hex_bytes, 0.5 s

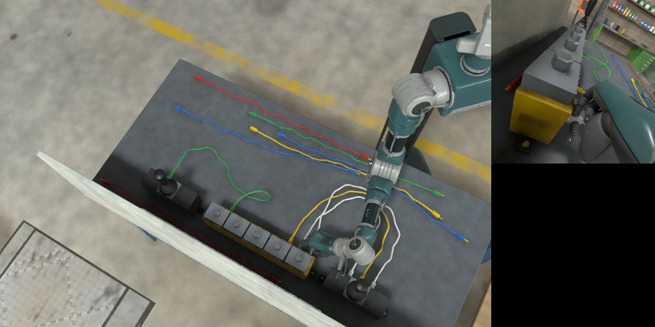R 79 1715 365, -30 95 -7, -79 -21 57, 0, tips 14 37 105, 18 57 107, 6 45 62, -10 43 56, -22 42 51. Base. Camera 1760, -8 92 38, 100 9 0

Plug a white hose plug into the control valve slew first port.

7C67FF7F3834829758FFF8008008008008008008008008008008008008008008008037FC801
